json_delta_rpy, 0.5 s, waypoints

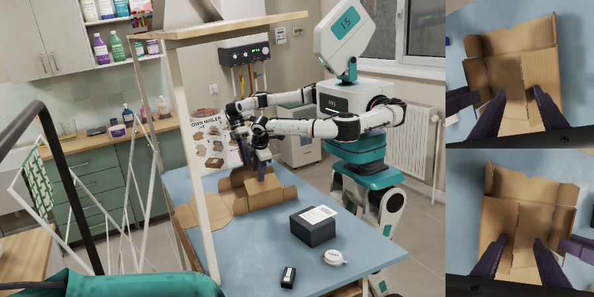R 545 -94 139, 1 39 -92, 4 92 39, 52. L 550 31 138, -2 -38 -92, 4 92 -38, 52. Base. Camera 1037 1250 773, -26 -90 -36, -93 33 -15

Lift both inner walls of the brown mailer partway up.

{"right": {"position": {"x": -27.2, "y": -18.8, "z": 42.5}, "rotation": {"roll": -5.7, "pitch": -2.4, "yaw": 15.3}, "grip": 0.64}, "left": {"position": {"x": -3.9, "y": -22.7, "z": 22.5}, "rotation": {"roll": 3.2, "pitch": -6.4, "yaw": -17.0}, "grip": 0.69}}
